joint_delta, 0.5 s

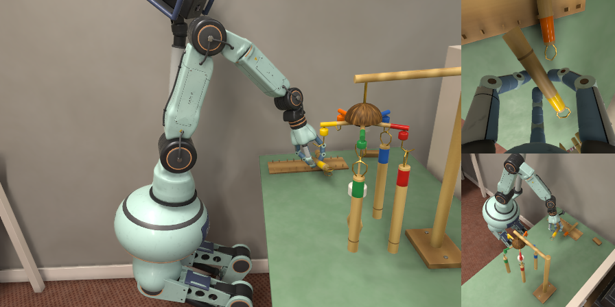R joints -16 3 123 -29 26 83, 441 85 81, 34 -6 -94, 68 -67 29, 27, tips 0 -21 145, 21 13 146, -17 8 144. Torso joints 79. Base. Camera 213 -1007 641, -6 91 -42, 100 2 -9

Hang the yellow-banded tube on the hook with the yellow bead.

R665428616285301429484t500504499i492495497m504501499 B500500500
